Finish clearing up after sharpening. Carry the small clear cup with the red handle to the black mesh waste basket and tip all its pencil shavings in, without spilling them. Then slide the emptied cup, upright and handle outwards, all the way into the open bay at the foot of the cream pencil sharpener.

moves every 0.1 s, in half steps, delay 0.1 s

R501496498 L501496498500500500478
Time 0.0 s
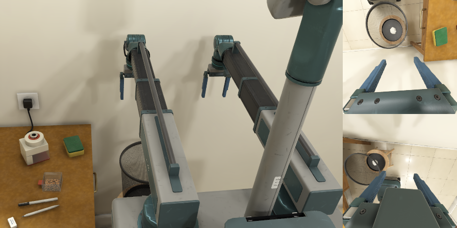C536 R565736607500600500598500519080e571673582 L482736592500600501402500481080e488673566

L486496492500508500500
L465496485500520500500
L437496473500534500500
L414496463500546500500
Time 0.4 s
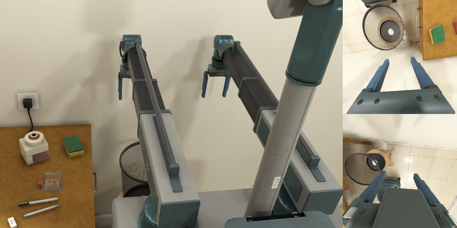C536 R565736607500600500598500519080e571673582 L477736590500600500400500491058e484673565

L402496460500554500500
L398496459500556500500
L398496459500556500500
L398496459500556500500
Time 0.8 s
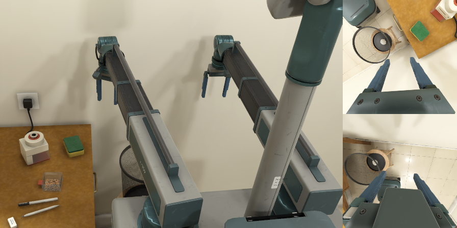C536 R565736607500600500598500519080e571673582 L455736581500600500405500532058e466673558

L400496459500556500500
L401496458500556500500
L401496458499556502500
L398496459499556502500
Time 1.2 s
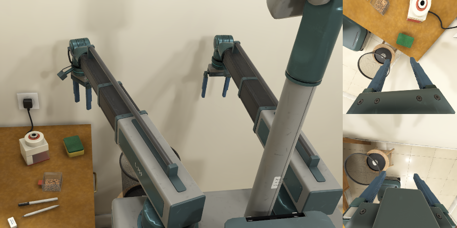C536 R565736607500600500598500519080e571673582 L432736572501600500427500568058e446673550

L413496465500548500500
L436496472500536500500
L462496482502524501500
L486496492
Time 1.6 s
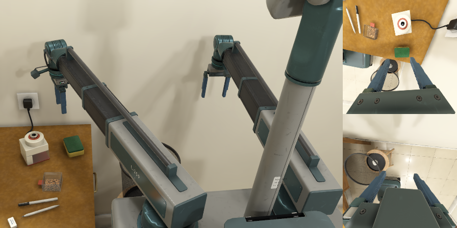C536 R565736607500600500598500519080e571673582 L415736565500600500453500588058e430673544

hold
hold
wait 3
R501498498 L501498498
R501506498e499510502 L501506498e500510504
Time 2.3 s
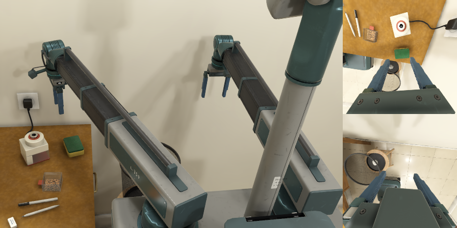C536 R565736607500600500598500519080e571673582 L414736564500600500455500589058e428673543

R501518498e499522502 L501518498e500522504
R501528498e499532502 L501528498e500532504
R501538498e499538502 L501536498e500538504
R501546498e499542502 L501544498e500542504
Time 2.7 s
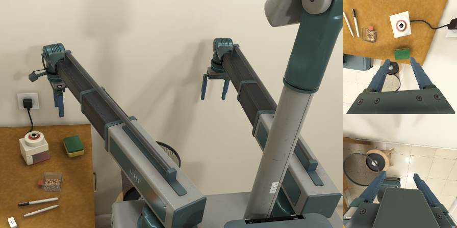C536 R565740607500600500598500519080e571677582 L414740564500600500455500589058e428677543

R501554498e499544502 L501554498e500544504
R503552499e499542502 L501552498e500542504
R503550499e501542503 L501550498e500542504
R501552498e499542502 L503552499e500542504
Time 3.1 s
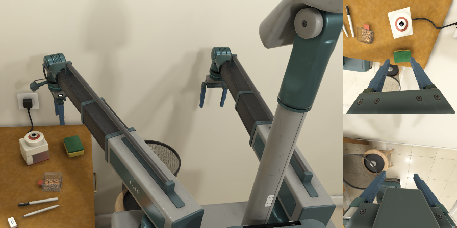C536 R565750607500600500598500519080e571687582 L414750564500600500455500589058e428687543

R501552498e499542502 L503552499e500542504
R501552498e499542502 L501550498e500542504
R501550498e499542502 L501550498e498542504
R501554498e499542502 L501552498e498542504
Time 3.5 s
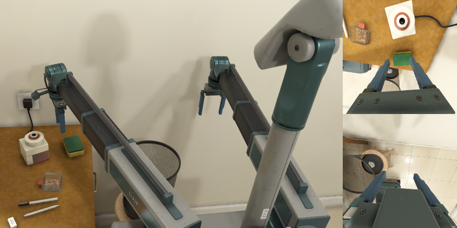C536 R565760607500600500598500519080e571697582 L414760564500600500455500589058e428697543

R501552498e499542502 L501552498e498542504
R501550498e499542502 L501550498e498542504
R501552498e499542502 L501552498e500542504
R503552499e499542502 L501550498e500542504
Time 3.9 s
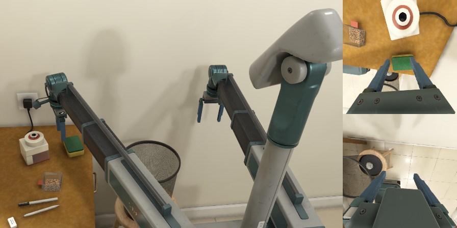C536 R565770607500600500598500519080e571707582 L414770564500600500455500589058e428707543

R503552499e501542503 L501552498e500542504
R501552498e499542502 L501552498e500542504
R500550500e499542502 L500550500e500542504
R500548500e499542502 L500548500e500542504
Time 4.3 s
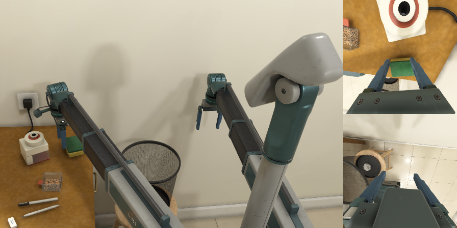C536 R565780607500600500598500519080e571717582 L414780564500600500455500589058e428717543

R501542498e500542500 L501540498e501542503
R501530498e500534500 L501530498e501534503
R501514498e500518500 L501514498e501518503
hold
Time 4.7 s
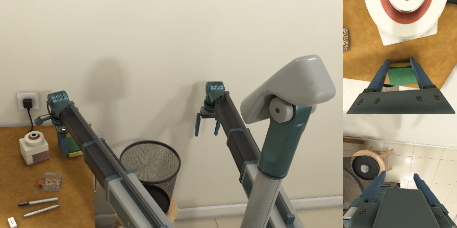C536 R565789607500600500598500519080e571726582 L414789564500600500455500589058e428726543

hold
hold
hold
L502496501
L503496503498502499500
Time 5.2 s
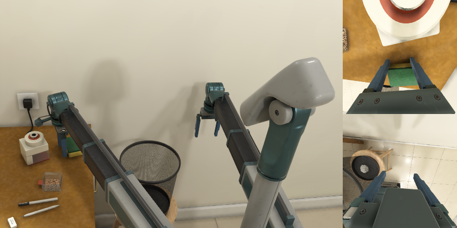C536 R565790607500600500598500519080e571727582 L414790564500600500455500589058e428727543

L504496506
L505496509
L506496507
L508496506500502500500
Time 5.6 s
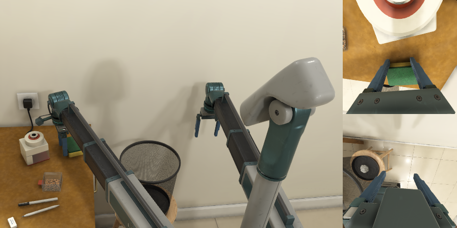C536 R565790607500600500598500519080e571727582 L414790566500600500456501590058e428727545

L509496504500504500500
L509496504502506501500
L509496504
L511496505500504500500
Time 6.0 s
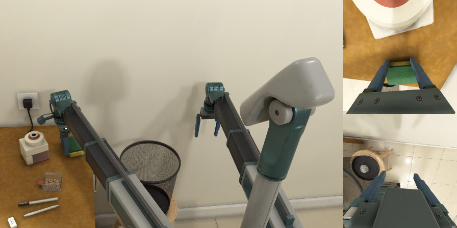C536 R565790607500600500598500519080e571727582 L416790567500600500458500591058e430727546

L508496506500506500500
L507496503
L509496504500504500500
L509496504500504500500
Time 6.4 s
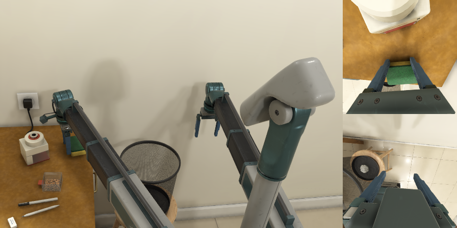C536 R565790607500600500598500519080e571727582 L418790569500600500461500592058e432727547

L509496504500504500500
L509496504500506500500
L509496504
L510496502500504500500
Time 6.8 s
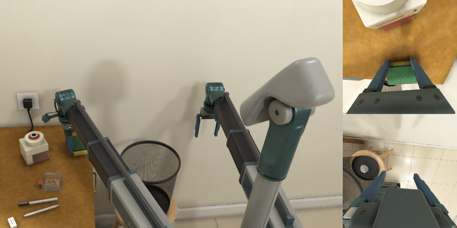C536 R565790607500600500598500519080e571727582 L420790570500600500465500594058e433727548

L510496502500504500500
L509496504500504500500
L507496503500504500500
L500496500
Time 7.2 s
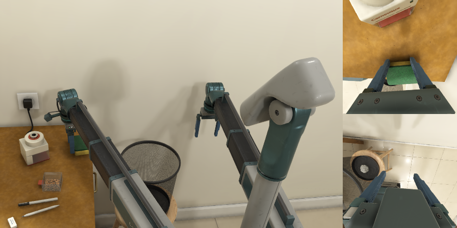C536 R565790607500600500598500519080e571727582 L422790571500600500467501595058e435727549

L495496496
hold
hold
hold
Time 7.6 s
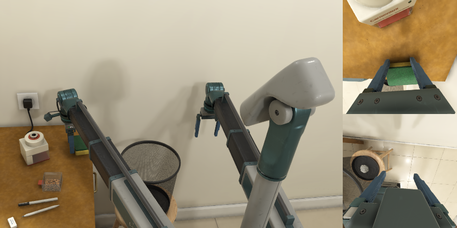C536 R565790607500600500598500519080e571727582 L421790571500600499468501595058e434727549

hold
R501494498 L500492500
R501482498e500486500 L500482500e502486501
R501466498e499470502 L501466498e502470501
R501454498e499460502 L501454498e502460501
R501454498e499458502 L501454498e502458501
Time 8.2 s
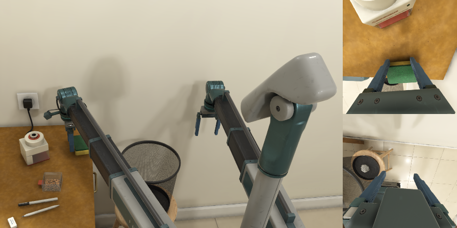C536 R565787607500600500598500519080e571724582 L421787571500600499468501595058e434724549

R500464500e499468502 L501464498e502468501
R502480501e499484502 L501480498e502484501
hold
R501498498
